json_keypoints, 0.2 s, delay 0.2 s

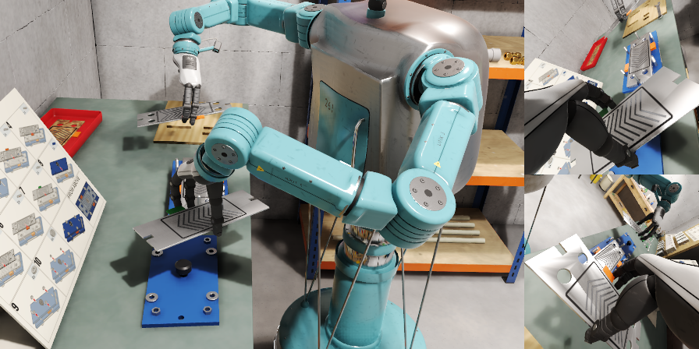R 420 -266 129, 13 -2 -99, 23 97 1, 84, tips 14 -7 124, 22 99 125, 4 87 125. L 545 170 122, 1 -2 -100, -27 96 -2, 83, tips 15 6 124, 24 -84 125, 6 -100 125. Base. Camera 799 901 635, -40 -78 -49, -90 43 5
{"right": {"points": [404.0, -262.9, 247.9, 408.1, -316.5, 128.6, 432.2, -214.9, 129.5], "thumb": [14.4, -6.7, 124.3], "index": [21.8, 98.6, 124.8], "middle": [4.1, 86.8, 125.3]}, "left": {"points": [543.7, 171.7, 242.3, 531.1, 219.4, 121.3, 559.1, 120.1, 123.3], "thumb": [14.8, 6.1, 124.3], "index": [23.7, -84.2, 125.5], "middle": [6.4, -100.3, 125.3]}, "base": [0.0, 0.0, 0.000]}

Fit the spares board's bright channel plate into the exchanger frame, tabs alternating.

{"right": {"points": [410.7, -203.7, 245.6, 444.4, -238.7, 127.1, 417.9, -153.4, 128.0], "thumb": [16.1, 13.2, 127.1], "index": [19.9, 79.6, 126.8]}, "left": {"points": [543.7, 172.0, 242.2, 533.0, 212.4, 121.4, 556.9, 127.4, 123.1], "thumb": [15.6, -9.0, 126.3], "index": [23.1, -76.7, 124.9], "middle": [6.2, -91.1, 125.6]}, "base": [0.0, 0.1, 0.000]}
